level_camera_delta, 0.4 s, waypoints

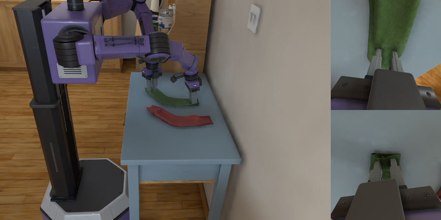R 169 681 1219, 17 98 4, 21 0 -98, 22. L -46 681 1328, 0 100 0, -83 0 -55, 22. Base. Camera 1440, 2 52 85, 100 -4 0

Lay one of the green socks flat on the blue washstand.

R496473498500500500501 L499466504500510499500 B500500500
